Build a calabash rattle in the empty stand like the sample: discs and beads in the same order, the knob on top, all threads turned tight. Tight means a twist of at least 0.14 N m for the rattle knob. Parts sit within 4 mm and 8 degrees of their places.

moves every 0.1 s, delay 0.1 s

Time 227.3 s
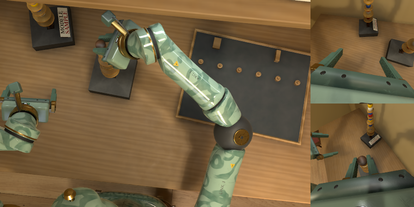C579 R463712331437571531544500590026e549702271 L414735305483573566597525497110e351694258

R502499501500554501500
R503499501500555500500
R503499501500556500500
R503499500500556500500
R503498498500548500500
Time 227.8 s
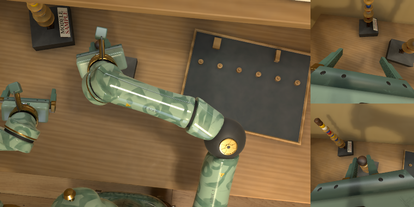C579 R464712332490571569599500515026e536685267 L414735305483573566597525497110e351694258

R502498497501535500510
R501498498501512501500
R500499499500488501500
R500500500499467500500
R498501500499453500500
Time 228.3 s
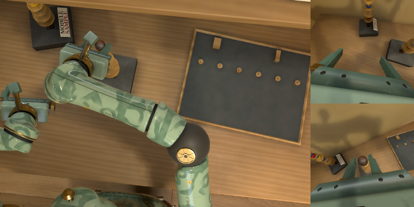C579 R465711331518571568597500474036e521680264 L414735305483573566597525497110e351694258

R496500499500446500500
R497500498500444500500
R497500498500445500500
R498499498500446501500
R498499498500447501500
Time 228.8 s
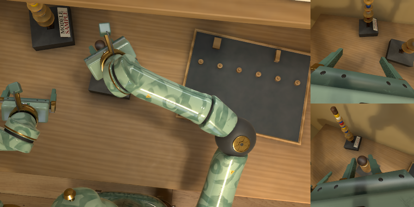C579 R463712331457572555578499562036e548695269 L414735305483573566597525497110e351694258

R499499498500450501500
R499500497500455501500
R499499497500463501500
R499498497501474500500
R499498498501487500500
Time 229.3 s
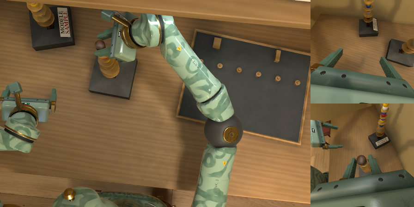C579 R463712330430571503506501600036e540702273 L414735306483573566597525497110e351694258

hold
hold
R501500500501512500484
R500500501501524500500
R501499501500535500500e536506494
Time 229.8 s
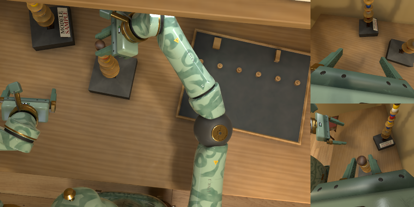C579 R463712330430571500500500600026e538701274 L414735306483573566597525497110e351694258

R501499502500542500500
R501499501500548501493
R502499501500551501504
R502499501500553500500
R502498500500554500500
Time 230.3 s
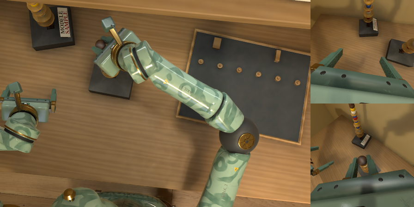C579 R463712331450571550570499571026e550697269 L414735305483573566597525497110e351694258

R502498500500554501500
R503498500500554501500
R503498499500547501500
R502498498501536500510
R501498498501514500500
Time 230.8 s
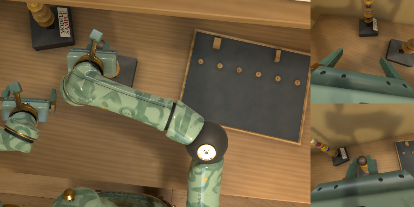C579 R465712332510571570599500486026e526681264 L414735305483573566597525497110e351694258

R500499498500491500500
R500500500499470500500
R498501500499455500500
R497500499500448500500
R497499498500446500500
